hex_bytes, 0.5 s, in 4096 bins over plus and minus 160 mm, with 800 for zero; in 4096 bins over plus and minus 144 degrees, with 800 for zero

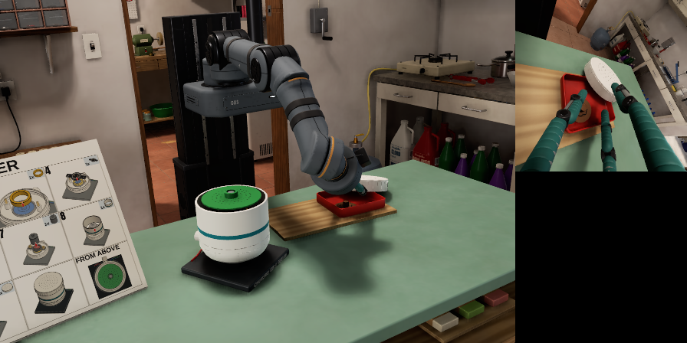R 196 424 1082, 32 50 80, 19 -86 46, 58. Camera 499, -2 33 94, 100 6 0

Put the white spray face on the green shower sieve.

7FD8038FE8008008008CF
